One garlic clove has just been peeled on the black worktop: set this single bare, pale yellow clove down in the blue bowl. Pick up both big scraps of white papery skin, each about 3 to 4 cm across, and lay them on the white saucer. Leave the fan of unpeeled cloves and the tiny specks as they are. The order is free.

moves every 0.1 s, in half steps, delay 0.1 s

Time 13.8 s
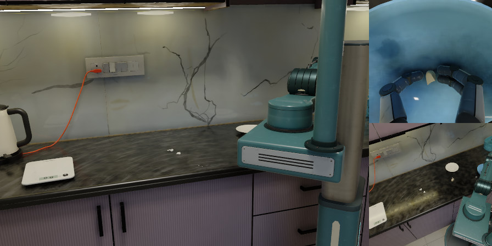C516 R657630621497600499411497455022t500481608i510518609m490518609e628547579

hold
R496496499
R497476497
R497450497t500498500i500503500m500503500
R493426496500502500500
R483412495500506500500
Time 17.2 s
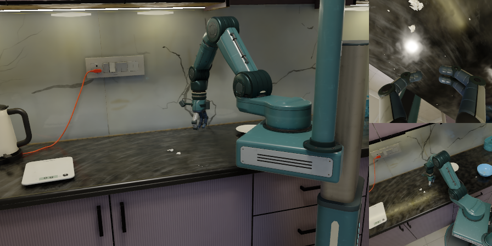C516 R509607597498600496548505588027t500479608i510520609m490521609e531510564

R420536485502524501500
R440562490500512503500
R467570495
R491562498
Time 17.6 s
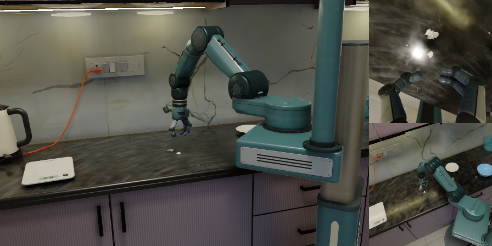C516 R490615593497600496564505577027t500479608i510520609m490521609e519518563

R501536498
R503510500
R503500500500500500500
hold
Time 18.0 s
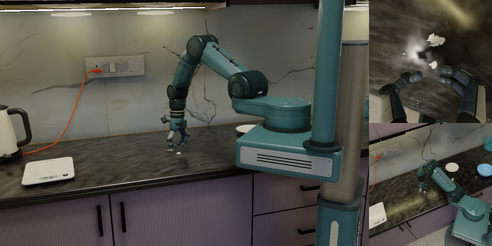C516 R489624593496600496564506576027t500479608i510520609m490521609e516524566

hold
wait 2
R504498498
R506498500
hold
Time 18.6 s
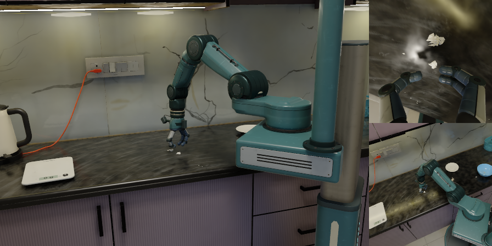C516 R489624593496600496564505576027t500479608i510520609m490521609e516524566

hold
R503498500
hold
R503506500
R503524497
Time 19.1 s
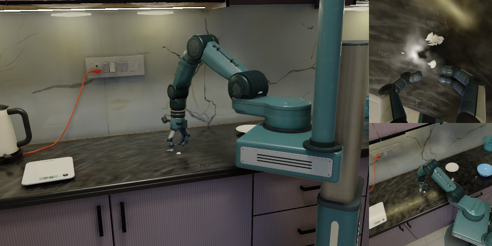C516 R489624593497600496564505576027t500479608i510520609m490521609e516524566

R501534498
R501532498500498500500
R500522497
R497510492
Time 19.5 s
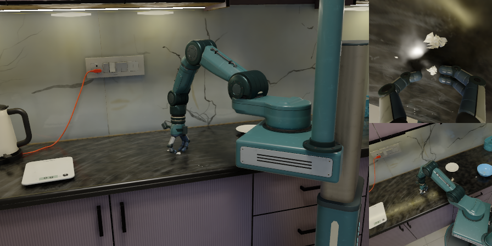C516 R489630593497600496564506577027t500479608i510520609m490521609e514528568

R492500485502496501500
R487498481502488501500
R487498478500476500500
R492500479500466500500
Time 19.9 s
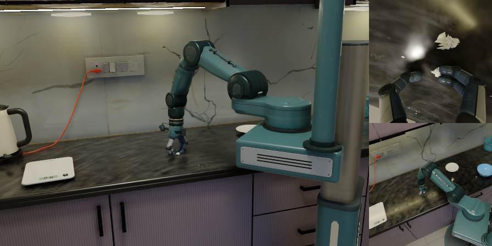C516 R487631590497600496558505581027t500479608i510520609m490521609e513528566

R493500478500460500500
R495498472500460500500
R493498465500470500500
R489498455500484500500
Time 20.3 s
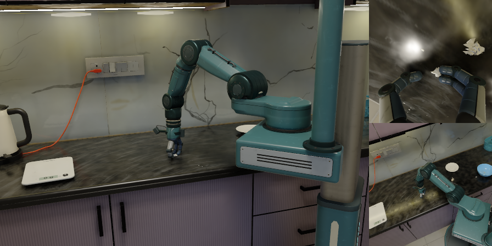C516 R485631583498600495531505595027t500479608i510520609m490521609e510527563

R485498447
R485500444
R487500446
R487498446
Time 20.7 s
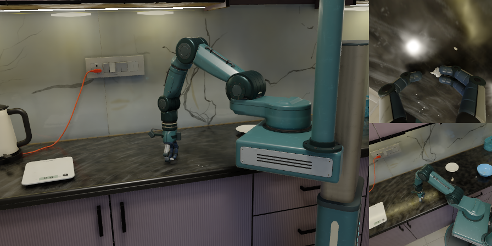C516 R482631573499600495529505596027t500479608i510520609m490521609e506525558

R485498444
R485498447
R487498448
R488500450500496500500
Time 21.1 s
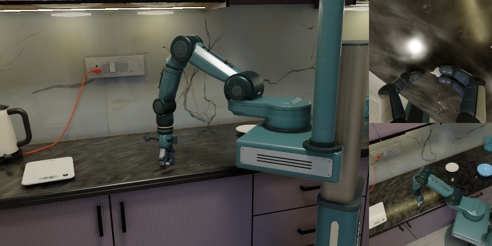C516 R478631561498600495529505596027t500479608i510520609m490521609e502523550

R491500455500486500500
R495498466499470502500
R501498474499460502500
R504498480500456500500
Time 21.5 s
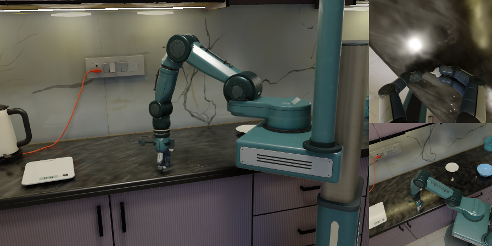C516 R476631552499600495513505599027t500479608i510520609m490521609e499522544

R506498478500456500500
R507500477500456500500
R511500475500462500500
R514498469498478499500
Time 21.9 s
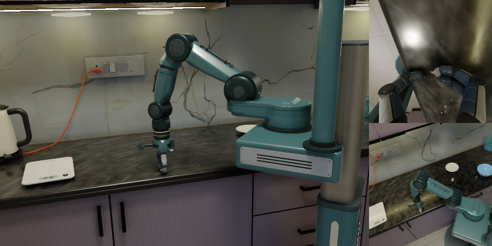C516 R477631547501600496480505598027t500479608i510520609m490521609e498522541

R512498468
R508500473
R506500481
R505498491
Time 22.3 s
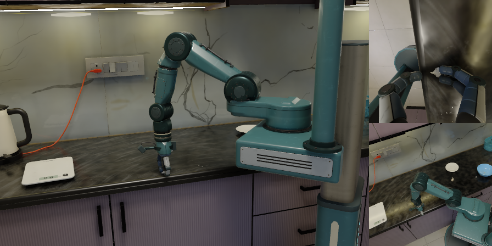C516 R478631540502600495474505597027t500479608i510520609m490521609e497520537

R504498498
hold
hold
hold
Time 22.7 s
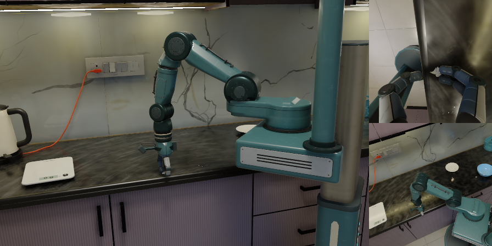C516 R479631540502600495475505597027t500479608i510520609m490521609e497520536

hold
R504500493
R508500485
R507498483
R506498487
R504500493
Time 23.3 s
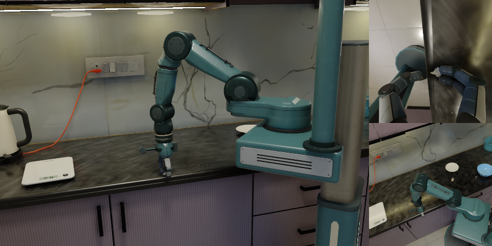C516 R479631537502600495475505597027t500479608i510520609m490521609e496520534

hold
hold
hold
R503486503500490500500
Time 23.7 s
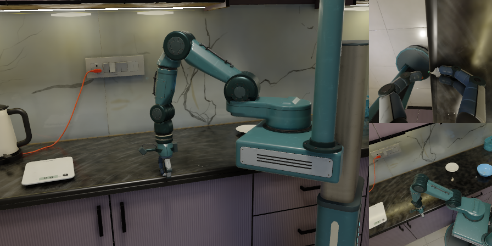C516 R480631536502600495475505597027t500479608i510520609m490521609e496520534

R502474504500474500500
R502480504500444500500
R502490504500414500500
R500494503499402502500
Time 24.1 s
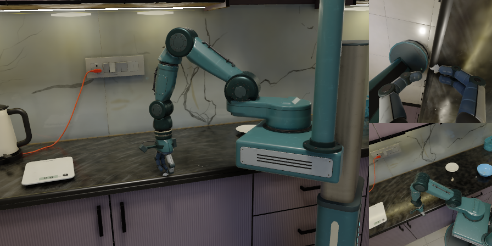C516 R480628537503600496446505584027t500479608i510520609m490521609e498517533

R502496501500400500500
R503496503500400500500
R503494503500400500500
R502494501500400500500
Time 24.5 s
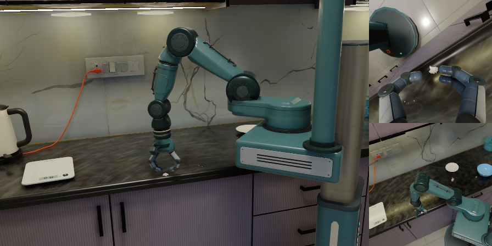C516 R479627537505600499403505523027t500479608i510520609m490521609e499517533

R502496501500400500500
R503496503500400500500
R503496503500400500500
R502496504500400500500e511500502
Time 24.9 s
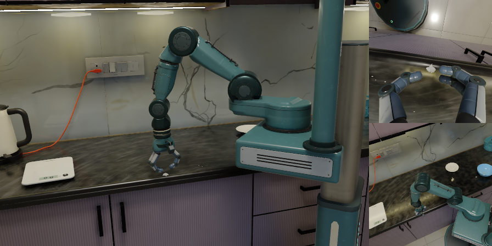C516 R479626538504600503414505449027t500479608i510520609m490521609e500516532

R502496504500400500500
R503494503500400500500
R502494501500400500500
R500494503500404500500
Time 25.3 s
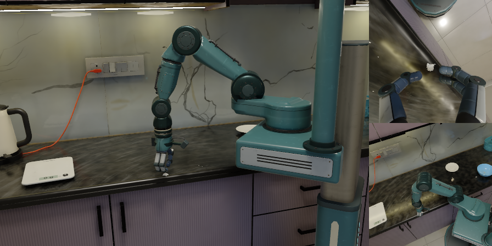C516 R479625538501600506483506402027t500479608i510520609m490521609e503516532

R502496504500412500500
R503496503500444500500
hold
hold
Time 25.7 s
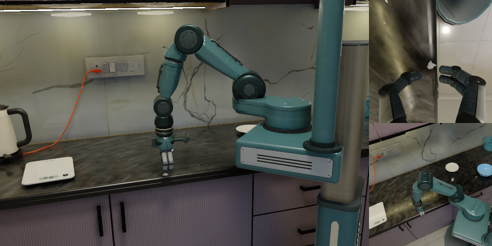C516 R479624539498600505525506403027t500479608i510520609m490521609e504515533

R502500501500500500500
hold
hold
R503516500504500501500t500499500
R503532500506500502500t500500501
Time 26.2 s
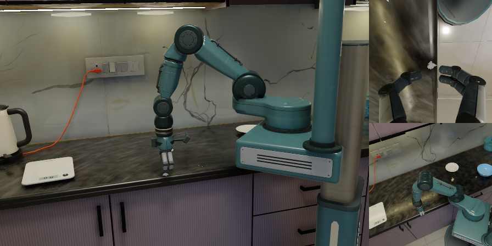C516 R479625539498600506526506404027t500479608i510520609m490521609e504515533

R501530498506500502500t500500501
R503518500506500502500t500503500i500497500m500497500
R503510500506500502500t500502499i500499500m500499500
R503504500506500502500t500502499i500497500m500497500
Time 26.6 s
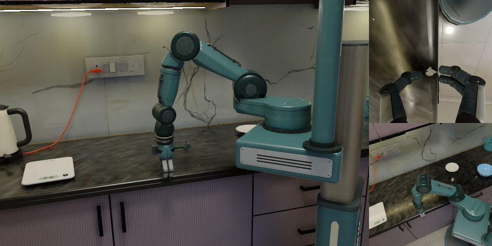C516 R479631539497599511526511404025t500480609i510519609m490520609e501520532

Ri500499500m500499500
Rt500501500i500499500m500498500
Rt500499500m500499500
Rt500502500i500497500m500497500
Rt500504500i500495500m500495500
hold
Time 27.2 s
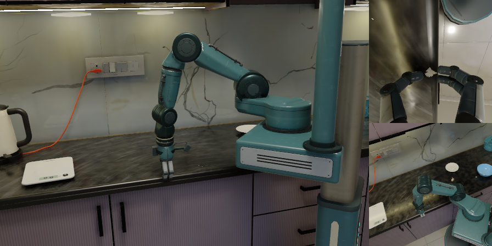C516 R479631539496599513526513404022t500481608i510517609m490517609e501521531

Rt500504500i500495500m500495500
Rt500503500i500495500m500495500
Rt500503500i500495500m500495500
Rt500503500i500495500m500495500
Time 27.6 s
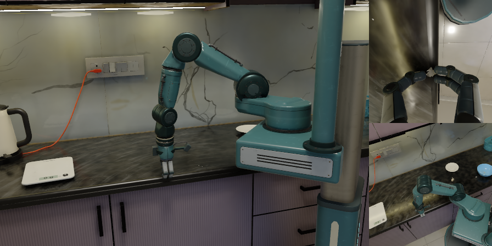C516 R479631539496599513526513404011t500486608i510512609m490511609e501521531

Rt500499500i500495500m500495500
Ri500495500m500495500
Ri500495500m500496500
Rt500502499i500501500m500500499
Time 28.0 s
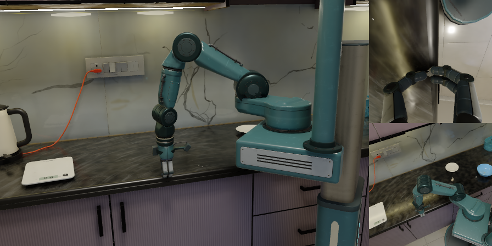C516 R479631539496599513526513404005t500486608i510506609m490506609e501521531

Rt500503499i500501500
Rm500501500
Rt500502500
R503500500
Rm500499500
hold
R504500501496500499500
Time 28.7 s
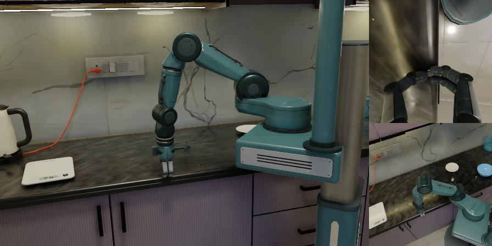C516 R479631539496599513526513404003t500488608i510506608m490505609e501521531

R504500501491500498500
R502498501487502497500t500501500
R502496501481502494500
R503496500478500494500t500501500
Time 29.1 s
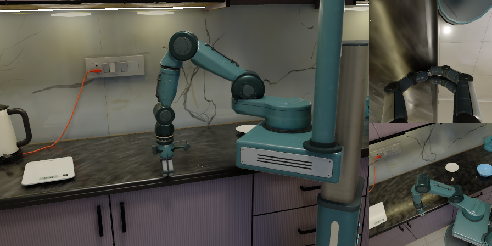C516 R479631539500600503525503403002t500489608i510506608m490504609e499520534

R503494503484498497500i500499500
R502490507t500503501i500498501m500498501
R498488511t500505501i500497501
R497486516t500505500
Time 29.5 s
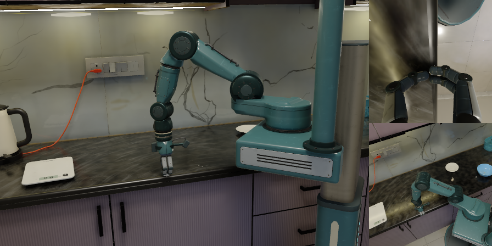C516 R479629539501600496525496403000t500491608i510505609m490504609e500520537

R497484521t500501500i500499500m500499500
R497486521t500501499i500499499m500499499
R499492513i500499499
R502496504
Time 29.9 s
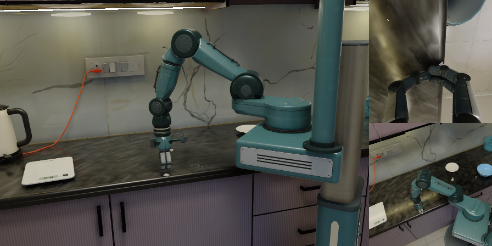C516 R478627544501600496525496403000t500494608i510503609m490502609e502518539

hold
R503500500502500501500
R505500494509504502500t500497500i500504500m500504500
R508498485517506505500t500490502i500512501m500511501
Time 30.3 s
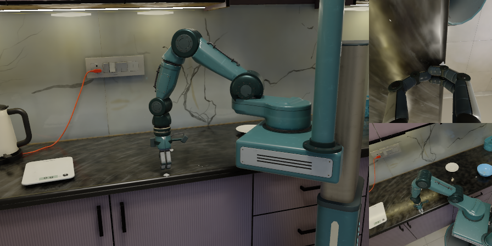C516 R478627543501600499524499403000t500493608i510503609m490503609e502518538

R507496483522508506500t500486500i500515500m500517500
R506498481522508506500t500488500i500514500m500515500
R506500481520508504500i500509500
R508498485520508504500
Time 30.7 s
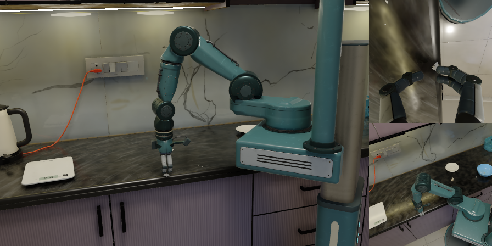C516 R479627540498599513520513403023t500480608i510517609m490518609e501516531

R505498494
R503498497504502501500
R501500498
hold
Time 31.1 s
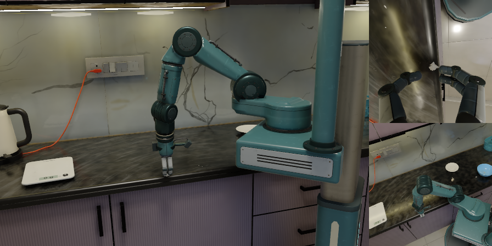C516 R479626538497598520517521404028t500478608i510520609m490521609e501517527

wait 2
R504498501
hold
R503500503
hold
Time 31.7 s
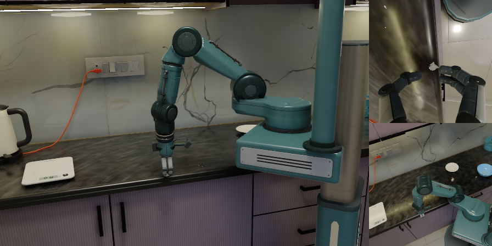C516 R479626538497598520517521404028t500478608i510521609m490521609e501517527

hold
hold
R504510498502504501500
R505522497502506501500
R503522500502504501500
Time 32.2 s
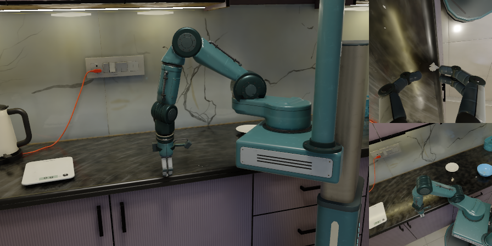C516 R479628538497598521515521403028t500478608i510521609m490521609e501518527

R502516501502502501500
R503510503
R502506504
hold
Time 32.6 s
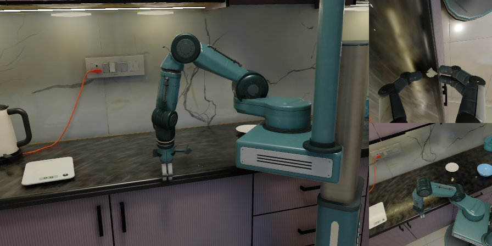C516 R479632538497598522513522403028t500478608i510521609m490521609e500522527

hold
Rt500505500i500496500m500496500
Rt500506500i500495500m500495500
Ri500495500m500495500
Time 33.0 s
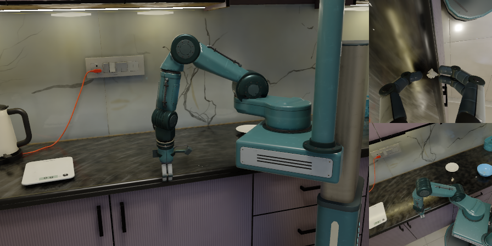C516 R479632539497598522513522403024t500481608i510519609m490519609e500522527

Rt500503500i500495500m500499500
Rt500502500i500495500m500500499
Rt500502500i500499500m500501500
R503500503t500503500
Rt500503500i500500499
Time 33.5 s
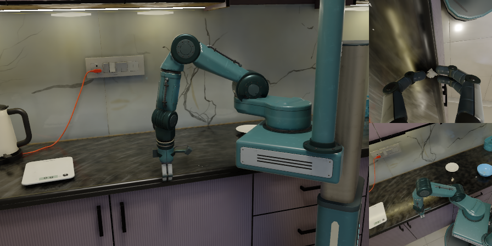C516 R479632538497598522513522403017t500485609i510515610m490518609e500522527

Rt500503500
Rt500503500
hold
Rt500502500
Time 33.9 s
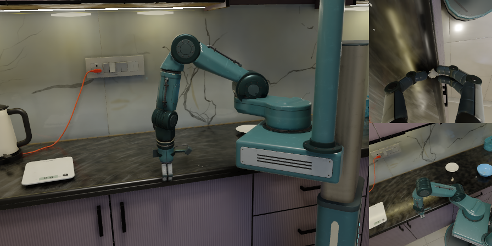C516 R479632539497598522513522403016t500488608i510517610m490519610e500522527

Rt500502500
hold
hold
Rt500498500m500499499
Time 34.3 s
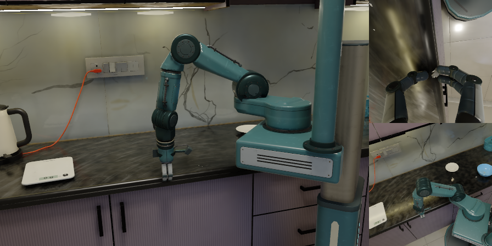C516 R479632539497598522513522403014t500489608i510517610m490519610e500522527

hold
hold
Rm500499500
hold
